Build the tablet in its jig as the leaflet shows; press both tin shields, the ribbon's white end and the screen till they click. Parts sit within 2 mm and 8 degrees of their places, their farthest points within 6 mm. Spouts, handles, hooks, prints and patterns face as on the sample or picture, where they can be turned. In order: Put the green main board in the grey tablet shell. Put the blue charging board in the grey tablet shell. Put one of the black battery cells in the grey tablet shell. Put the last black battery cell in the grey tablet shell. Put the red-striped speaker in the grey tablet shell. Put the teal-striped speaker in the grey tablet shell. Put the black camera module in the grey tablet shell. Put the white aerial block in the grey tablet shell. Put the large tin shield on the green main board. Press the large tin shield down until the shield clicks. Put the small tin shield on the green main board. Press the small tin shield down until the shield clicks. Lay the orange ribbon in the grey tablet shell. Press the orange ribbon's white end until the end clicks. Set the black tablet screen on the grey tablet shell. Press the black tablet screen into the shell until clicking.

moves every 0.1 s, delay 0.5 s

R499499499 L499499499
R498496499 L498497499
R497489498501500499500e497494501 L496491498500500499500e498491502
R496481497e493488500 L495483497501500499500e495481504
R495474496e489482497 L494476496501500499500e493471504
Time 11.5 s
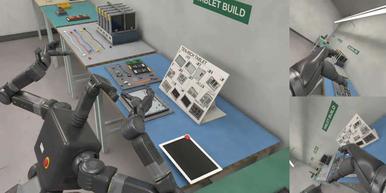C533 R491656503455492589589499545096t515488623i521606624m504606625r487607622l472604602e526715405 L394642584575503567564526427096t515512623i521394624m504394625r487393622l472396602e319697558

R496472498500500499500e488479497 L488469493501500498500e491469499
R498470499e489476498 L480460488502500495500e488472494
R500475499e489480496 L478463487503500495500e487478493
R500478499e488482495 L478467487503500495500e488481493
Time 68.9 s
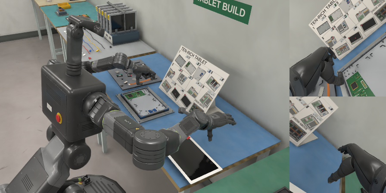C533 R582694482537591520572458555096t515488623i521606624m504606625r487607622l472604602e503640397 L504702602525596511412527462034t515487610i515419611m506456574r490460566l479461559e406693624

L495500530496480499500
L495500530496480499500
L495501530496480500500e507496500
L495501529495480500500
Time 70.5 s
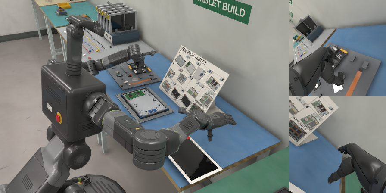C533 R582694482537591520572458555096t515488623i521606624m504606625r487607622l472604602e503640397 L497706648509599508498509400034t515487610i515419611m506456574r490460566l479461559e420691620

L498500503499495501500
L498499501
hold
hold
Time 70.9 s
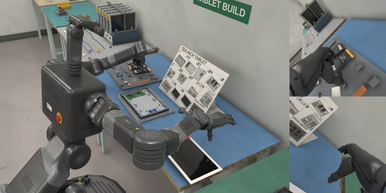C533 R582694482537591520572458555096t515488623i521606624m504606625r487607622l472604602e503640397 L496709655503600503524502403034t515487610i515419611m506456574r490460566l479461559e428687618

hold
hold
hold
L499499501
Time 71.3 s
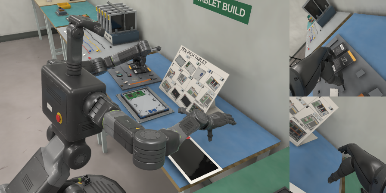C533 R582694482537591520572458555096t515488623i521606624m504606625r487607622l472604602e503640397 L496710657501600501531500405034t515487610i515419611m506456574r490460566l479461559e430686617

Le499497502
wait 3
L499502503500499500500
L499505506500498501500
L499508508499497501500
L499509508499497500500
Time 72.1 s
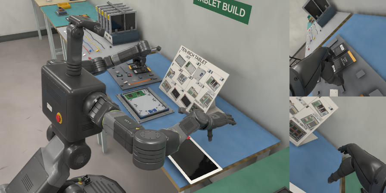C533 R582694482537591520572458555096t515488623i521606624m504606625r487607622l472604602e503640397 L496710657501600501531500405034t515487610i515419611m506456574r490460566l479461559e429686618

L499510506
L499509502500499500500
L499506500
L499504500
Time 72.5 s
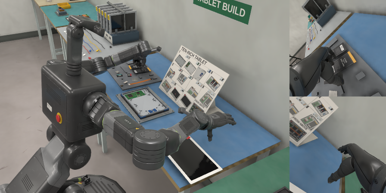C533 R582694482537591520572458555096t515488623i521606624m504606625r487607622l472604602e503640397 L496712659500600500534500406034t515487610i515419611m506456574r490460566l479461559e430685617

hold
L499500500
hold
hold
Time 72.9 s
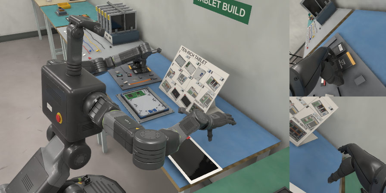C533 R582694482537591520572458555096t515488623i521606624m504606625r487607622l472604602e503640397 L496715660500600500535500407034t515487610i515419611m506456574r490460566l479461559e431686617

Lt501495497i501505497
hold
hold
Lt500500501i500499500
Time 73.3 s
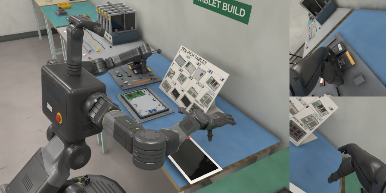C533 R582694482537591520572458555096t515488623i521606624m504606625r487607622l472604602e503640397 L496716660500600500535500406034t515487610i515419611m506456574r490460566l479461559e431687616

Lt499498500i500502500m500500498r500499498l500500498
Lm500500497r500500497
Lt500497499m500500497l501500497
Lm500500497r500500497
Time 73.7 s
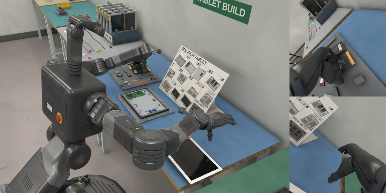C533 R582694482537591520572458555096t515488623i521606624m504606625r487607622l472604602e503640397 L496716660500600500535500406030t516484607i516422608m506456574r490460566l479461559e431687616

Lm500500497r500500497l501499498
Lm500500497r500500497l500500498
Lm500500497r500499497l500500498
Lt501496499i501504498m500500497l500499498
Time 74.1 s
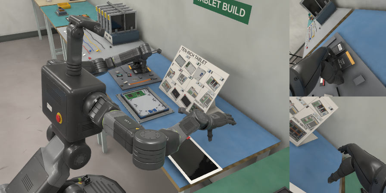C533 R582694482537591520572458555096t515488623i521606624m504606625r487607622l472604602e503640397 L496716660500600500535500406030t516484608i516422609m506456571r490460563l479461557e431687616

L499498500
L499495500
L499492500r499499499
L499489500
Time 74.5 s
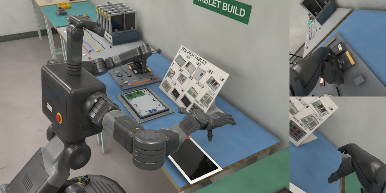C533 R582694482537591520572458555096t515488623i521606624m504606625r487607622l472604602e503640397 L496716660500600500535500406030t516484608i516422609m506456568r490460560l479460554e431687616

L499485498502500498500
L501481494504499496500
L503482488508498492500
L506485481511498488500
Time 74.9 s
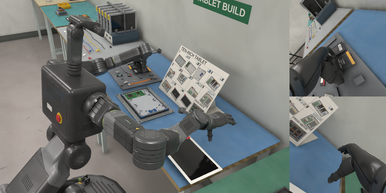C533 R582694482537591520572458555096t515488623i521606624m504606625r487607622l472604602e503640397 L496715660500600500535500406030t517484607i516422608m506456566r490459559l479459553e431686617

L508487475512498486500
L510487470511498485500e496514496
L513487463510498484500e497501502
L515488456508498484500e495478512
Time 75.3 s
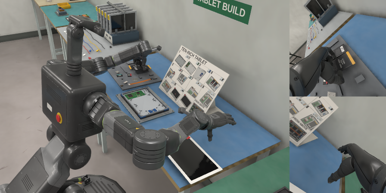C533 R582694482537591520572458555096t515488623i521606624m504606625r487607622l472604602e503640397 L497708658505600506537503407030t517484607i516422608m506456566r490458558l479459553e430686617

L513491452504498486500e499457517
L510495449501498489500e505451513
L507499447497499493500e513452506
L505500446495499496500e518456499
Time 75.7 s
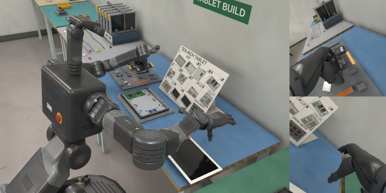C533 R582694482537591520572458555096t515488623i521606624m504606625r487607622l472604602e503640397 L503703647525594522541510409030t517484607i516422608m506456566r490458558l479459553e428691616

L501501446494499497500e520461494
L497501444494500498500e520466491
L492502445493500500500e520470488
L489503446492500503500e521473485
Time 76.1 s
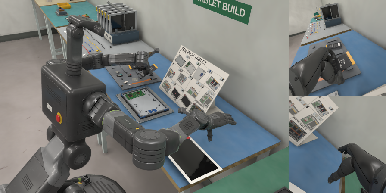C533 R582694482537591520572458555096t515488623i521606624m504606625r487607622l472604602e503640397 L508701626540588526544507410030t517484607i516422608m506456566r490458558l479459553e429674621

L488506449492499508500e523476482
L487510452492499513500e525479479
L487512458492499517500e525483477
L487512465493499519500e523487477
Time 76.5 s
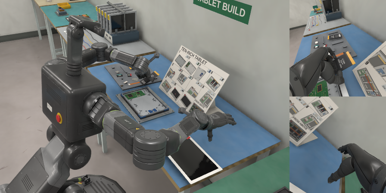C533 R582694482537591520572458555096t515488623i521606624m504606625r487607622l472604602e503640397 L508702604542588520545499411030t517484607i516422608m506456566r490458558l479459553e437660618

L489512472494500520500e521489477
L490511478496500519500t499496498e520491476
L493509485497499514500e515494481
L495506491498499509500e510498487
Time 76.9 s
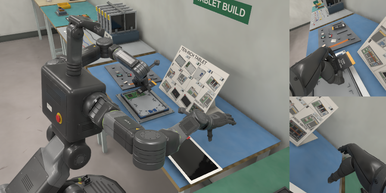C533 R582694482537591520572458555096t515488623i521606624m504606625r487607622l472604602e503640397 L502707585528595511547497412030t517484607i516422608m506456566r490458558l479459553e446652610

L498503496499500505500e505501494
Le503500496
L499499500
hold
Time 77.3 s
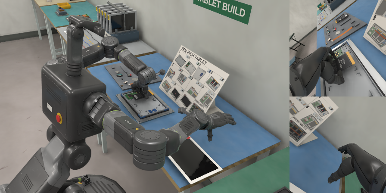C533 R582694482537591520572458555096t515488623i521606624m504606625r487607622l472604602e503640397 L498712575504600506547503412029t517483607i516421608m506456566r490458558l479459553e454648602

hold
L499501499
L500503499501501500500e504495494
L500504499502501501500e505493492
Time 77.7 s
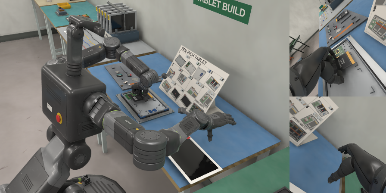C533 R582694482537591520572458555096t515488623i521606624m504606625r487607622l472604602e503640397 L497713574499600505547505412029t516482607i516421608m506456566r490458558l479459553e455648600

L500503499e505491491
L499502499501500500500e503494494
L499501501e502493495
Le501496497
L501500501
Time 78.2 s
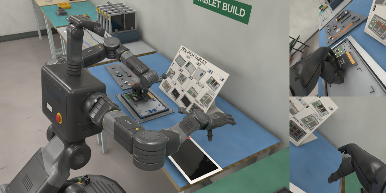C533 R582694482537591520572458555096t515488623i521606624m504606625r487607622l472604602e503640397 L497714574499600506547506412029t516482607i516421608m506456566r490458558l479459553e456647599

L500500500501500498500
L499500500502500497500
L499499499501501497500e501494497
Le501492496
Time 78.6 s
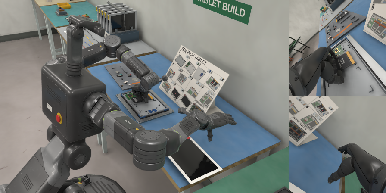C533 R582694482537591520572458555096t515488623i521606624m504606625r487607622l472604602e503640397 L498715574498600507546507412029t516482607i516421608m506456566r490458558l479459553e456644597

L499499499498500498500e499492499
L498500500496499497500e496493503
L498500501496500498500
hold
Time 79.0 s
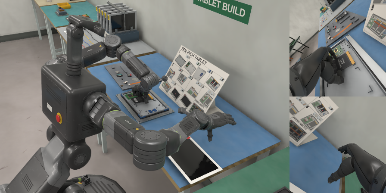C533 R582694482537591520572458555096t515488623i521606624m504606625r487607622l472604602e503640397 L498715574501600509546507412029t516482607i516421608m506456566r490458558l479459553e456643597

L499499500
hold
hold
Lt499499500i500503500
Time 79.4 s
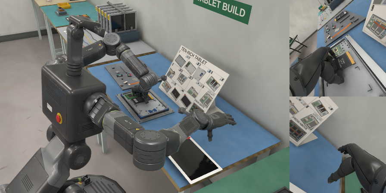C533 R582694482537591520572458555096t515488623i521606624m504606625r487607622l472604602e503640397 L498716573503600506547504412029t516482607i516421608m506456566r490458558l479459553e456641597

Lt499500500i501500500
Lt500501500i500499501
Lt500502500i499498503
Lt500504503i499498503m500500503r500500502l500500502
